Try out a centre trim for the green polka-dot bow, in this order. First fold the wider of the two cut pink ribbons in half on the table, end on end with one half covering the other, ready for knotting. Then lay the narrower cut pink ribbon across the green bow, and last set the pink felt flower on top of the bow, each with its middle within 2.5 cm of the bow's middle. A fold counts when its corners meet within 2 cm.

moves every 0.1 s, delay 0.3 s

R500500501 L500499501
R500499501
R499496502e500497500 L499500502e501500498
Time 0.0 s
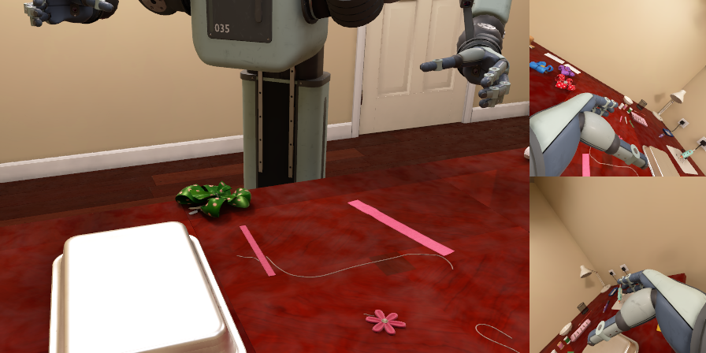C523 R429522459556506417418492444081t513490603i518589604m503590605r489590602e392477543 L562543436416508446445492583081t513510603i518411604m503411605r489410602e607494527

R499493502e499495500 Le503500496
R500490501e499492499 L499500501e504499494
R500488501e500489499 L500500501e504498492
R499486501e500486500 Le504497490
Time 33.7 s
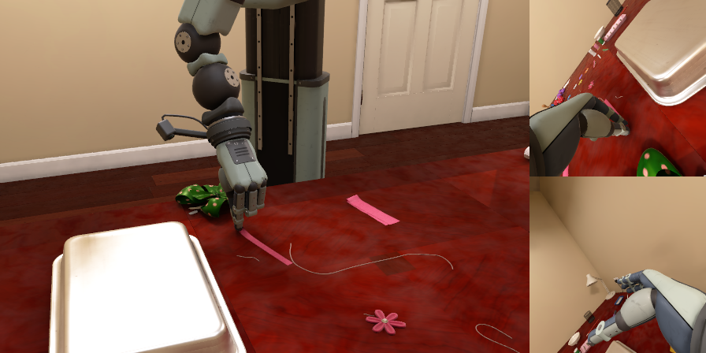C523 R429491459556506418418492443081t513490603i518589604m503590605r489590602e392445543 L489592429500600499453501588000t510467606i515458605m506462553r491464547e498483462

L502490499
hold
hold
hold
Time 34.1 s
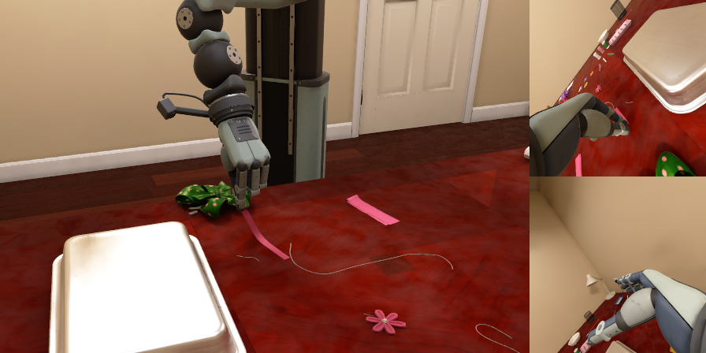C523 R429491459556506417418492443081t513490603i518589604m503590605r489590602e392445543 L491585428500600499453501588000t510466606i515457605m506462553r491464547e500476462

hold
hold
hold
hold
hold
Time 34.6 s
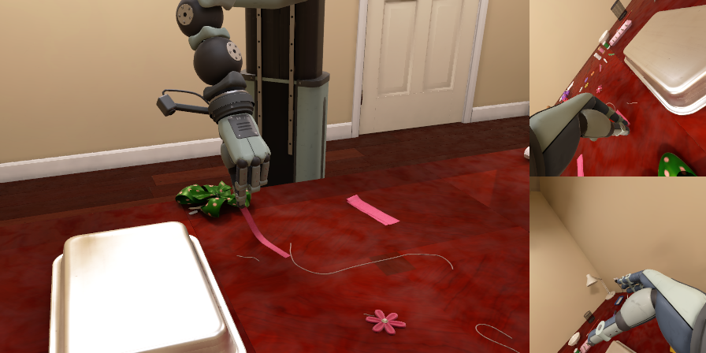C523 R429491459556506417418492443081t513490603i518589604m503590605r489590602e392445543 L490585428500600499453501588000t510466606i515457605m506462553r491464547e500476462

hold
hold
hold
hold
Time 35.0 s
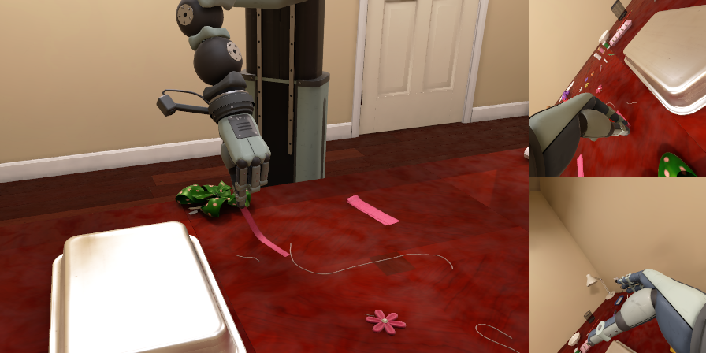C523 R429491459556506417418492443081t513490603i518589604m503590605r489590602e392445543 L490585428500600499453501588000t510466606i515457605m506462553r491464547e500476462

hold
hold
hold
hold
hold
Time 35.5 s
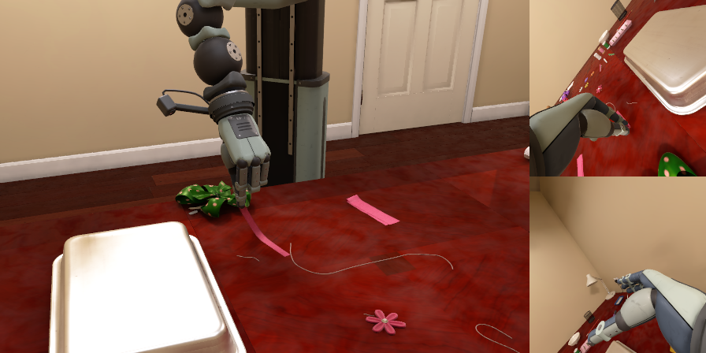C523 R429491459556506417418492443081t513490603i518589604m503590605r489590602e392445543 L490585428500600499453501588000t510466606i515457605m506462553r491464547e500476462

hold
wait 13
L504483508497495504500
L506468515494490508500
L507465518493488509500
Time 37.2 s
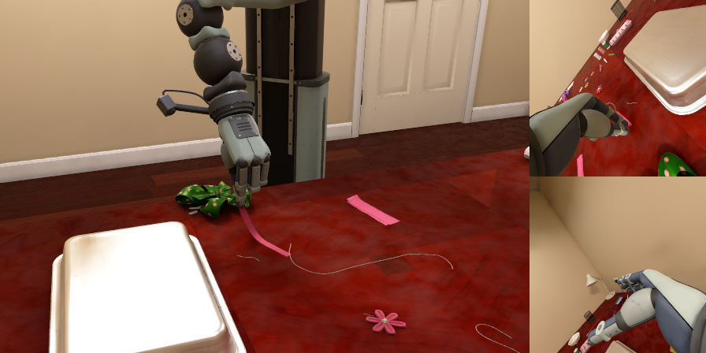C523 R429491459556506417418492443081t513490603i518589604m503590605r489590602e392445543 L490585428500600499453501588000t509466606i515458605m506462553r491464547e500476462

L508471519493488509500
L508479520493487510500
L507486520493487510500
L507491521493487510500
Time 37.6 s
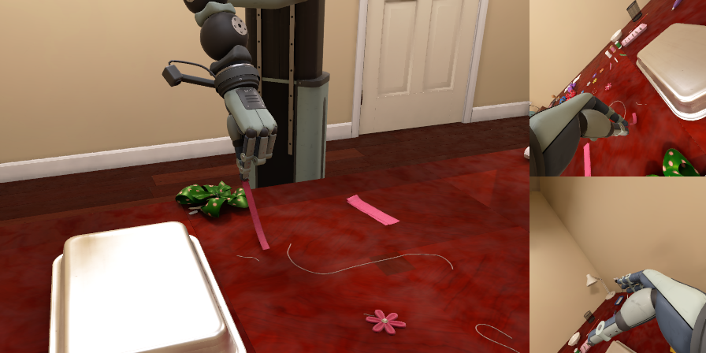C523 R429491459556506418418492443081t513490603i518589604m503590605r489590602e392445543 L492573434490599490441502581000t509466605i515458605m506462553r491464547e503465465

L507495521493488510500
L505498514495492506500
hold
hold
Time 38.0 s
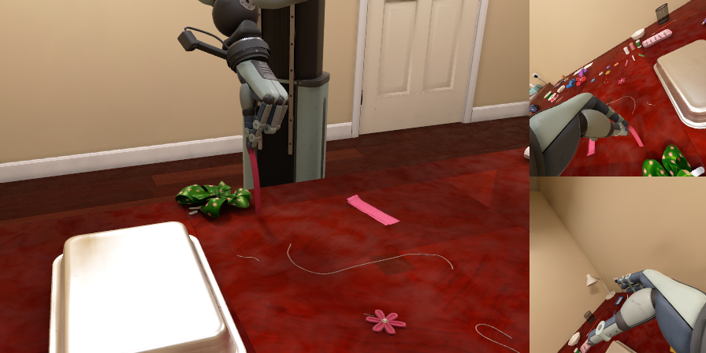C523 R429491459556506418418492443081t513490603i518589604m503590605r489590602e392445543 L495567443477594475425500566000t508466605i515458605m506462553r491464547e501463467

hold
hold
hold
hold
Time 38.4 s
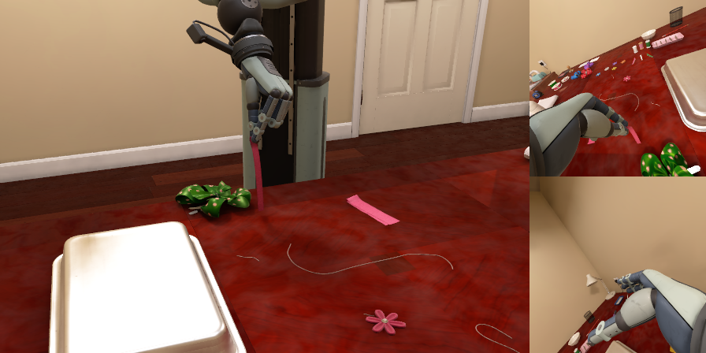C523 R429491459556506418418492443081t513490603i518589604m503590605r489590602e392445543 L495567444477593472423500564000t508465605i515458605m506462553r491464547e500463468

hold
hold
hold
hold
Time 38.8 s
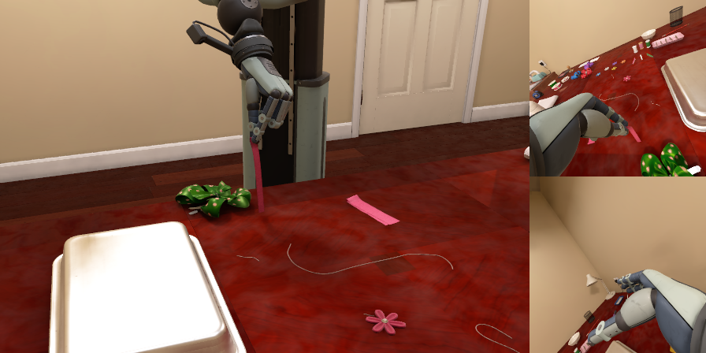C523 R429491459556506418418492443081t513490603i518589604m503590605r489590602e392445543 L495567444477593472423500564000t508465605i515458605m506462553r491464547e500463468

hold
hold
hold
hold
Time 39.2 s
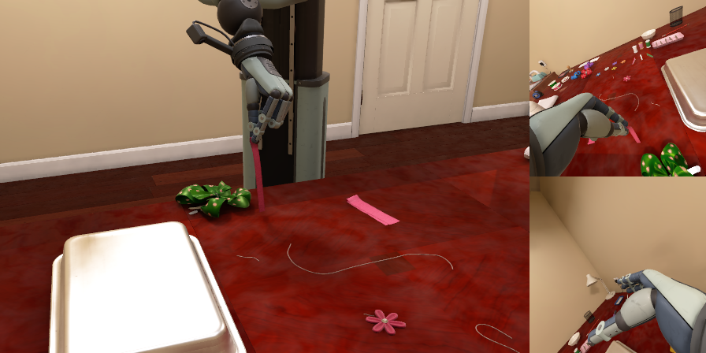C523 R429491459556506418418492443081t513490603i518589604m503590605r489590602e392445543 L495567444477593472423500564000t508465605i515458605m506462553r491464547e500463468

hold
hold
hold
hold
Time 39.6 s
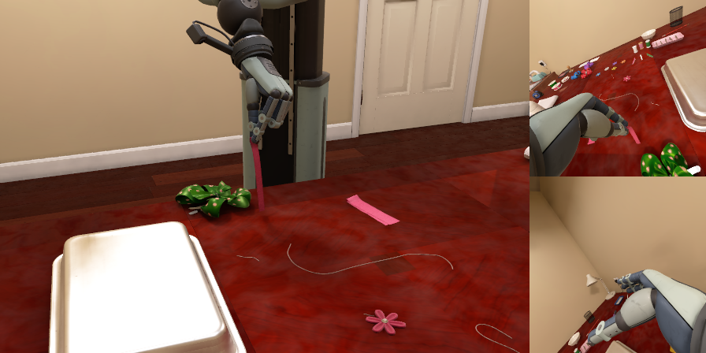C523 R429491459556506418418492443081t513490603i518589604m503590605r489590602e392445543 L495567444477593472423500564000t508465605i515458605m506462553r491464547e500463468

L493509505
L485517509
L481518511
L479515511
